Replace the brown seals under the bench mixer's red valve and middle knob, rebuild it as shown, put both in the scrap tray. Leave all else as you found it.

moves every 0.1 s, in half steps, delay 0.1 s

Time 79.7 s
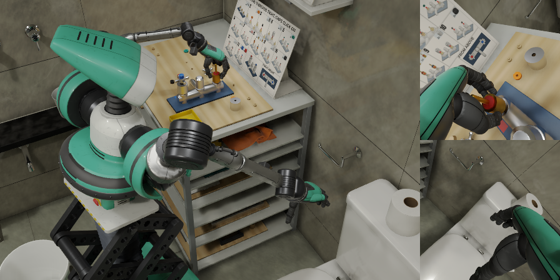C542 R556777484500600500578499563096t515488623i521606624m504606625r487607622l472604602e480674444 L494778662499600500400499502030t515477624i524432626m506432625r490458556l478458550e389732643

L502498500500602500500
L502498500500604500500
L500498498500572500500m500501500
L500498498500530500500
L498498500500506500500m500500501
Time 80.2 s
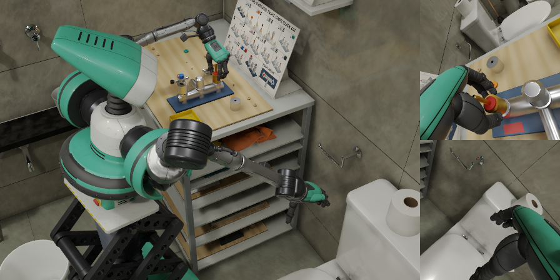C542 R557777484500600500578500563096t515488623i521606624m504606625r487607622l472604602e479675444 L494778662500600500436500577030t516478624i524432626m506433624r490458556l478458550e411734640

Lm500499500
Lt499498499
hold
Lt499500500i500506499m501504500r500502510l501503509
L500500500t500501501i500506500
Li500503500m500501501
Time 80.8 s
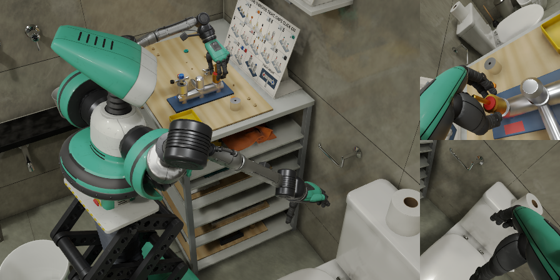C542 R556777484500600500578499563096t515488623i521606624m504606625r487607622l472604602e480675444 L494778662500600500438500579030t515478624i524434626m506433625r490459559l478460553e412734640

Lt501492499i499502499m500500499r500499501
Lt501484497i499505498m499504498r500499498l500499498
Lt501481495i499507497m500506497r500500497l501500497
L500500500500484500500t501487497i499507498m500505498r500500497l501500497
L500500500500442500500r500500497l501500498e431496520
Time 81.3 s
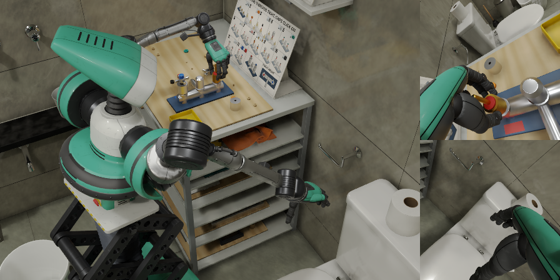C542 R556777484500600500578499563096t515488623i521606624m504606625r487607622l472604602e480675444 L494778662500600500438500579026t515475624i524435625m506434625r490459564l479461557e412734640

L500498500500410500500r500500497l500500498
L498498500500400500500t501486497m499506498r500500497l500500498
L500500500500398498500t502484496i498508498m499507498r500500497l500500498
L500500500502404498500t503482495i498509497m500509497r500499497l500499498e444474502
L500500500502410498500l500499498
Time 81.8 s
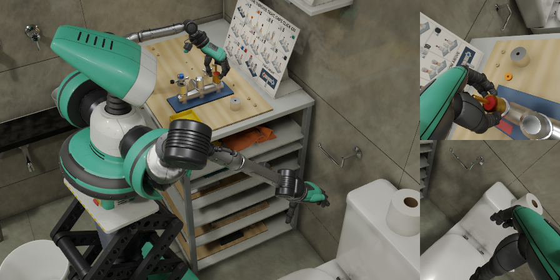C542 R556777484500600500578499563096t515488623i521606624m504606625r487607622l472604602e480675444 L494778662499600500401499514026t514475624i524435625m506434625r491460559l479461554e391732644

L498500500500410500500
L498500500500406500500r499499499l500499499e508494499
L500500500500402500500
L498500500500396502500
L498500500500390502500m499509497r500499499l500499499
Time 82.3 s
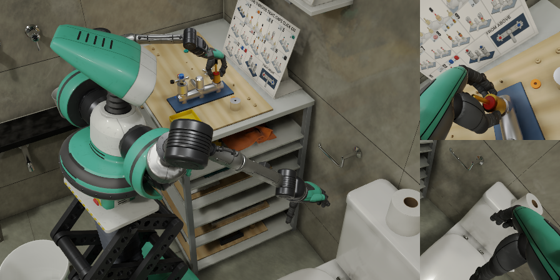C542 R556777484500600500578500563096t515488623i521606624m504606625r487607622l472604602e480674444 L494778662500600499426500433026t515475624i524435625m507434625r490458557l478459552e390728643

L498500500502388502500
L498500500502388502500e599486480
L496500500500388504500
L496498500500402504500
L498500498500444502500
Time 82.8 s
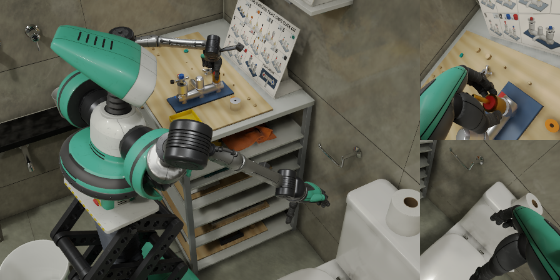C542 R556778484500600500578499563096t515488623i521606624m504606625r487607622l472604602e480675444 L494777662501600500520500402026t516475624i524435625m506434625r490458556l478458551e413726639

L498500498500482502500t501484496i499509498m500508497r500499500
Lt500489497i499507498m500505498
Lt500487497m500506498
Lt500491498i499505499m500504499
Lt500498500i500501500m500501500
Lt500501500i500499500m500499500
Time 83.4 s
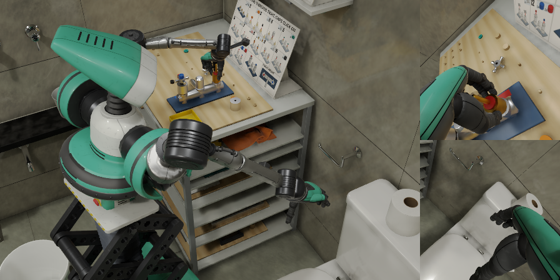C542 R556778484500600500578500563096t515488623i521606624m504606625r487607622l472604602e480675444 L493777662499600500544500410027t516476624i524434625m506434625r490457556l478458551e420727636

L498500500t500501500i500499500m500499500
L498500500500514500500t500501500i500499500m500499500e486490505
L500500500500556500500
L500498500500594500500
L500498498498608498500
L500498498498610498500t500498500e401500520
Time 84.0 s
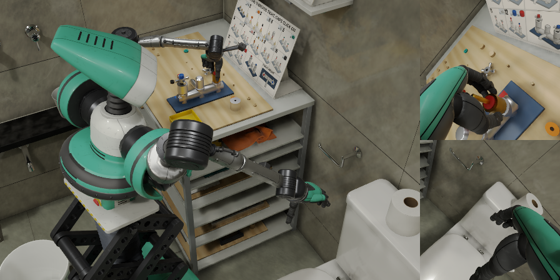C542 R556778484500600500578499563096t515488623i521606624m504606625r487607622l472604602e480674444 L493778662499600500507500400031t516478624i524432625m506432625r490457556l478458551e410726640

L500498498500612498500
L502498498500610498500
L502500498500604498500
L500498500500600498500i499501499
L500496500498596498500m500501499
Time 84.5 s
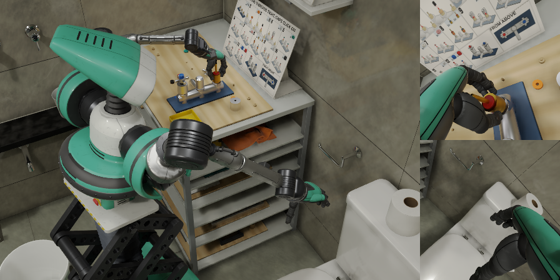C542 R556778484500600500578499563096t515488623i521606624m504606625r487607622l472604602e480674444 L494778662498600500419499442030t516476624i524432626m506431625r490457556l478458551e389728643

L500496500498594498500e508510501
L502498500498594498500i500501500
L502498502498598498500
L502498500498602498500
L500498500500606498500
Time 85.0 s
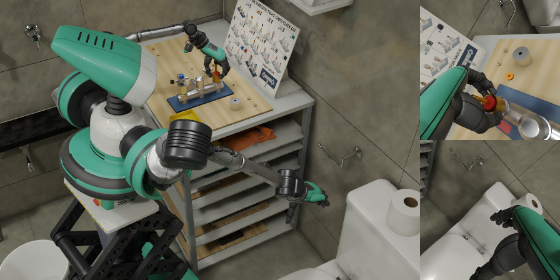C542 R556777484500600500578499563096t515488623i521606624m504606625r487607622l472604602e480675444 L494778662498600500404498528030t516476624i524432625m506432625r490457556l478458551e394733643

L500498498500592498500
L502498498498552500500
Lt499499499
hold
hold
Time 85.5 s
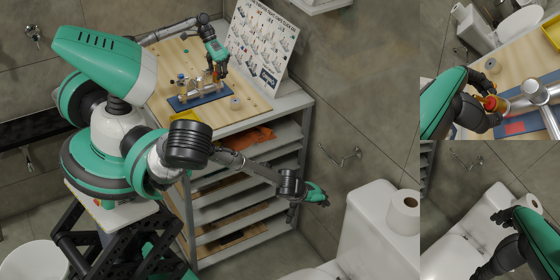C542 R556778484500600500578500563096t515488623i521606624m504606625r487607622l472604602e480675444 L494777662500600499439500579030t516477624i524432625m506432624r490457556l478458551e412734640

hold
L500500500t499501500m500500501r500503507l501502506
Li500504501m500503501r500503510l501503509
Lt500501501m500504501
Li500505500m500505500
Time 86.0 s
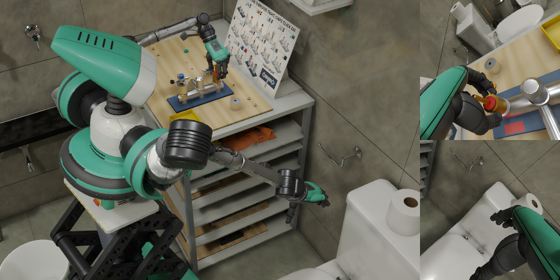C542 R556777484500600500578499563096t515488623i521606624m504606625r487607622l472604602e480675444 L494777662500600500438500579030t515478624i524433625m506433625r490460562l479460556e413734640

Lt500497500m500502499
L498500500500492500500t501489498i499506498m500504498r500500498l500500499e486492505
L498500502502456500500t501482496i498509497m500508497r500500497l500500497
L498500502502418500500t502480495i498510496m500509496r500500497l501500497
L498500500500400500500t502480495i498512496m499510496r500500497l501499497
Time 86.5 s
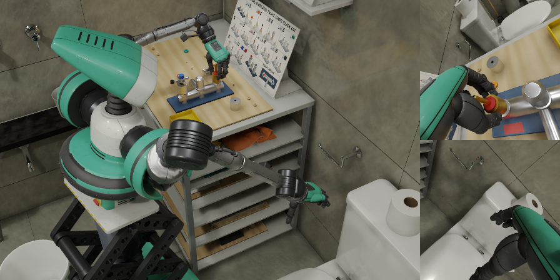C542 R557778484500600500578500563096t515488623i521606624m504606625r487607622l472604602e480675444 L494777662499600500428499569026t515476624i524436626m506436625r490460564l479461558e407733641

L498500500500398498500i498513496r500500497e416482509
L498500500500402498500r500500497l500500498
L498500500500406498500r500500497l500500498
L498500500500410500500
L498500498500410500500t504481495r500499497l500499498
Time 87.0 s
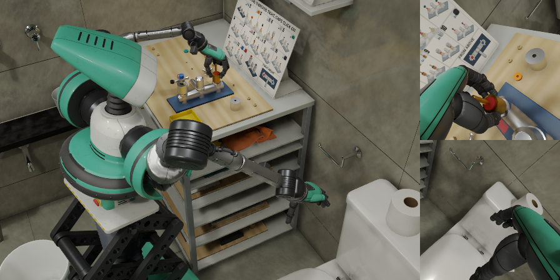C542 R556778484500600500578500563096t515488623i521606624m504606625r487607622l472604602e480675444 L494777662499600500401499485025t514475624i524436625m506436625r490460560l479460554e388730644

L498500498500406500500e522500501
L496500498502400500500
L498500498502394502500r499499499l500499499
L498500498500390502500e583486489
L498500498500388502500
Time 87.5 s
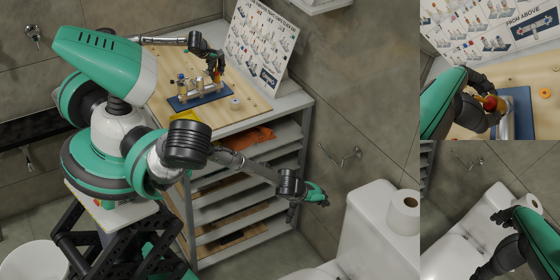C542 R556777484500600500578500563096t515488623i521606624m504606625r487607622l472604602e479675444 L494777662500600499451499413025t515475624i524436626m505436625r490459557l478459552e395728643

L498500498502386502500r500498499e603488473
L498500498502390502500
L498496498502426504500
L500494498500470502500
L498492498
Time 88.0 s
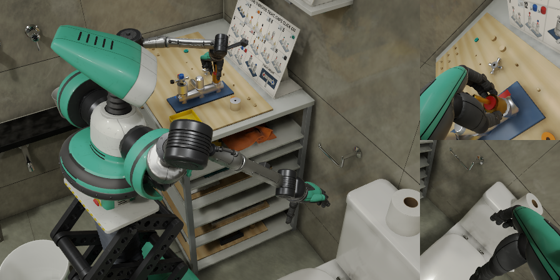C542 R557778484500600500578500563096t515488623i521606624m504606625r487607622l472604602e480675444 L493777662500600500541500409025t516475624i524436626m505436625r490457556l478459551e418727637

L498490498
L500490500
hold
L500498500
hold
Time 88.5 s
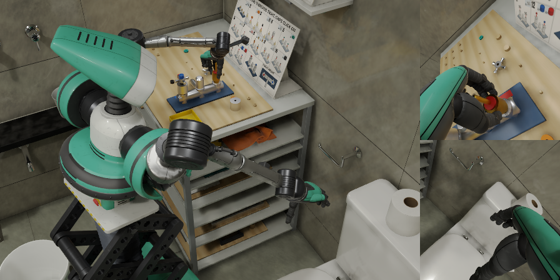C542 R556777484500600500578499563096t515488623i521606624m504606625r487607622l472604602e480675444 L493776662500600500543500410025t516476624i524436626m505436625r490457556l478459551e419726637

Lt500481495m500509497
hold
hold
L498496498
hold
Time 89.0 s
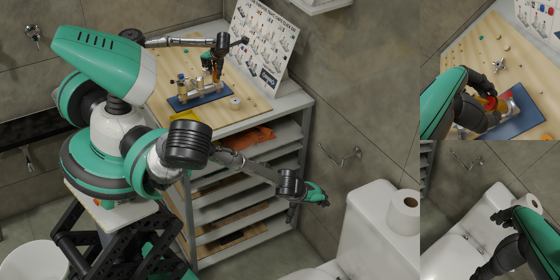C542 R556777484500600500578499563096t515488623i521606624m504606625r487607622l472604602e480675444 L493776662500600500543500410025t514476624i524436626m505436625r490457556l478459551e419726637

hold
hold
L500494500
L500486500
L498474500
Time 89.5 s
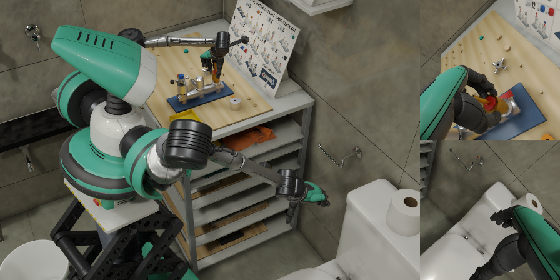C542 R556777484500600500578499563096t515488623i521606624m504606625r487607622l472604602e480675444 L493775662500600500543500410025t514476624i524436626m506436625r490457556l478459551e419726637

L498464500t502482496i498511497m500508497
L500458498e502474496
L500458498500502502500e502466494
L500460494500510502500t502482495e492464497
L499468490500520500500
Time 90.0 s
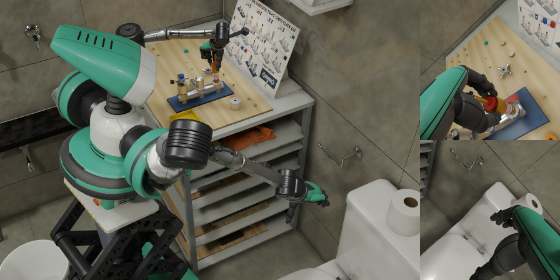C542 R556777484500600500578499563096t515488623i521606624m504606625r487607622l472604602e480674444 L493765662499600500542500409025t514476625i524436626m506436625r490457556l478459551e419721636

L499484486500530500500
L497502484500534500500
L497510484500536500500
L499510482500538500500
L499510482498538500500
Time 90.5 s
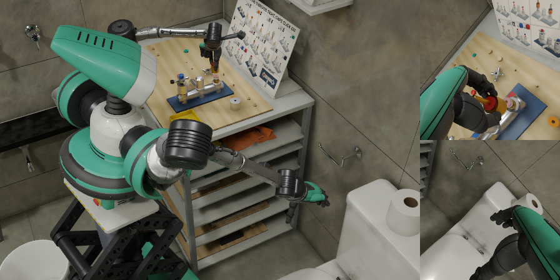C542 R556777484500600500578499563096t515488623i521606624m504606625r487607622l472604602e480675444 L493764658499600500513500401025t514476624i524436626m506436625r490457556l478459551e412718638

L497508482498536500500e463502510
L497508482500536500500e466498508
L499508482500536498500e465512510
L499510482500538498500e465518510
L497512484500538500500e466514508
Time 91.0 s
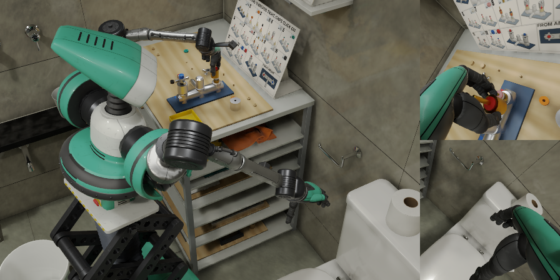C542 R556778484500600500578500563096t515488623i521606624m504606625r487607622l472604602e479675444 L492766653500600500478500402025t514476624i524436626m506436625r490457556l478459551e403720641

L499508484498536500500e468508506
L499512482498536500500e472506504
L499512482500536500500
L497512482500536500500
L497514482498538500500
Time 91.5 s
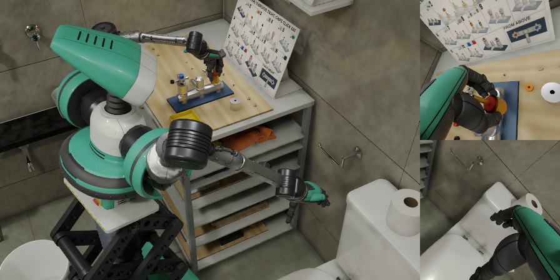C542 R556777484500600500578499563096t515488623i521606624m504606625r487607622l472604602e480674444 L492770649499600500446500416025t514476624i524436626m506436625r490457556l478459551e395722643

L499512484498538498500
L497514484500536498500
L497512482500536500500
L499510482500536500500
L499512482500536500500
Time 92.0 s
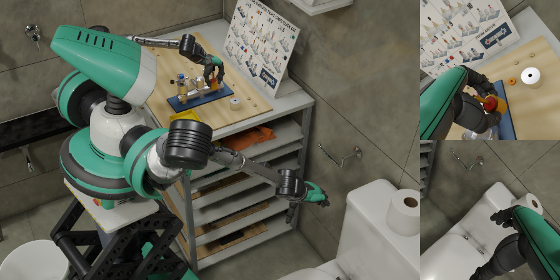C542 R556777484500600500578499563096t515488623i521606624m504606625r487607622l472604602e480674444 L492774644499600500420499440025t514476624i524436626m506436625r490457556l478459551e388726643

L497514482498538500500
L499512484498538498500e484500499
L499512484500536498500e486500499
L497512482500536500500
L497514482498536500500
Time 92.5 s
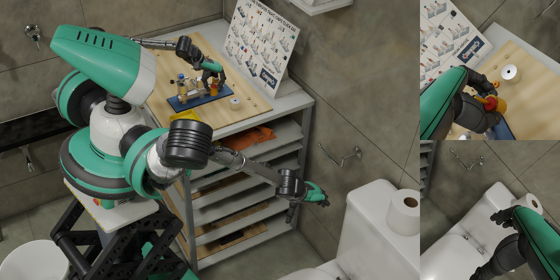C542 R556777484500600500578499563096t515488623i521606624m504606625r487607622l472604602e480674444 L491777639500600501404500472025t514476624i524436626m506436625r490457556l478459551e384727643

L499512484498536500500
L499512484500536500500
L499512484500538500500
L497512484500538500500
L497514484500536498500
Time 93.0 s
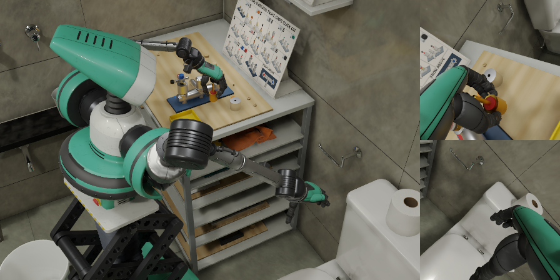C542 R556777484500600500578499563096t515488623i521606624m504606625r487607622l472604602e480674444 L491781635499600500400499507025t514476624i524436626m506436625r490457556l478459551e384730643

L499524486500528498500
L499538490498518500500
L500540496498510500500
L500532498
L498518498
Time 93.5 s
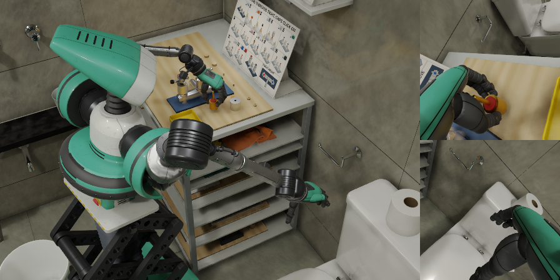C542 R556777484500600500578499563096t515488623i521606624m504606625r487607622l472604602e480674444 L491790632500600500403500526025t514476624i524436626m506436625r490457556l478459551e385734643

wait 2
L500500500t502487497i499509497m501505498
Lt501496499i500503499m500502499
Lt500501500i500499500m500499500
L500496500i499498500m499499500
L500476500t500501500i499498500m500498500e500484502
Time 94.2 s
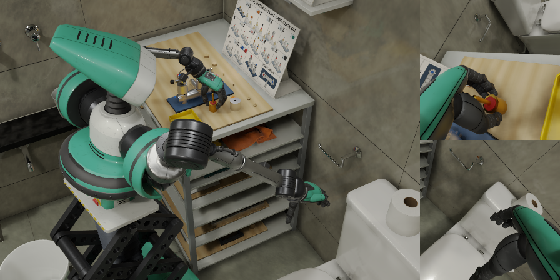C542 R556777484500600500578499563096t515488623i521606624m504606625r487607622l472604602e480674444 L491791632500600500403500526027t515477624i524436626m506435625r490457556l478459551e385735643

L500454500t500502500i500498500m500498500
L500444500t500505500i500494500m500493500r500501501l500501501
L500442500t500504500i500493500m500493500r500501502l500501504
L498444500t501500500r500502506l500501503
L500444500500502502500t500498500m501498500r500501504l501501506
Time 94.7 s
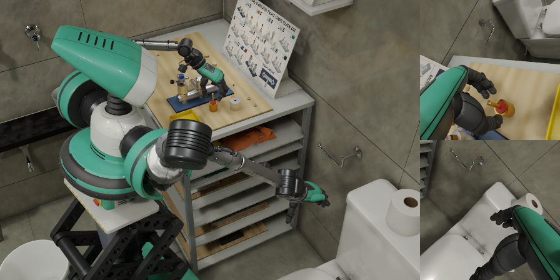C542 R556777484500600500578499563096t515488623i521606624m504606625r487607622l472604602e479675444 L491780632500600500403500526039t515482624i524429626m506428625r490458557l478459553e384731644

L496450504500510502500t500498500r500501506l501501504
L493458510500520500500r500501505l501501504
L489474519500528500500r500501503
L487486521500534500500r500500502
L487494521500536500500e508498499
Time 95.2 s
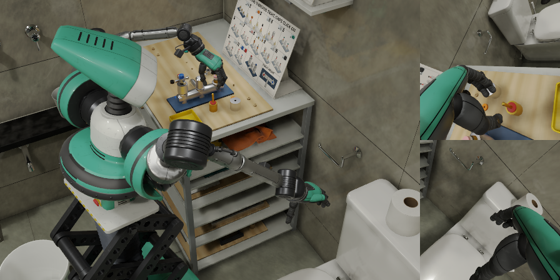C542 R556777484500600500578499563096t515488623i521606624m504606625r487607622l472604602e480675444 L489768634500600500408500539039t515480624i524426626m506427625r490460565l479461559e385728643

L487494521500536500500
L485492521500536500500
L485496521500536500500
L485496523500536500500
L485500521500536502500
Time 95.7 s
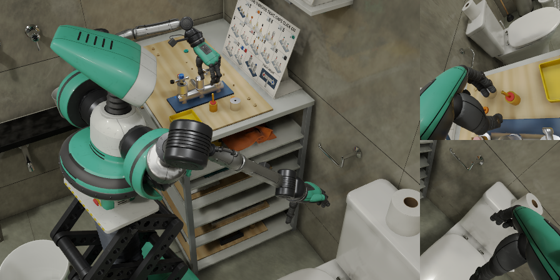C542 R556778484500600500578499563096t515488623i521606624m504606625r487607622l472604602e480675444 L485767640500600500426500568039t515480624i524426626m506427625r490460566l479461560e389729643

L487498521500536502500
L487498521500536500500
L485500521500536500500
L485500521500536502500
L487500519500536502500e534492496
